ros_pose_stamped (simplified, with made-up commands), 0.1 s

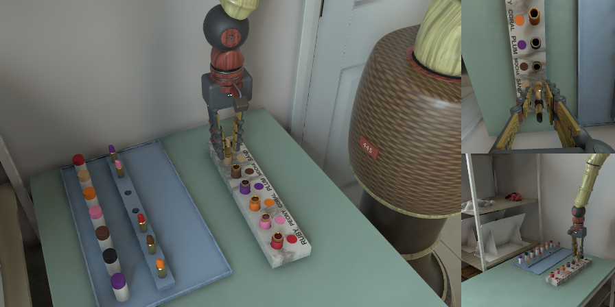R 506 -113 857, 0 -1 -100, 100 -5 0, 28. Base. Camera 798 549 1480, -31 -68 -67, -91 42 0
pose: {position: {x: 0.5059, y: -0.1128, z: 0.8573}, orientation: {x: 0.726, y: 0.688, z: -0.003, w: 0.002}}
gripper: {position: 0.0276}
base: {forward: 0.0000, left: 0.0000, turn_left: 0.000}

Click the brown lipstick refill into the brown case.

pose: {position: {x: 0.5066, y: -0.1129, z: 0.8625}, orientation: {x: 0.726, y: 0.688, z: -0.004, w: 0.001}}
base: {forward: 0.0000, left: 0.0001, turn_left: 0.000}
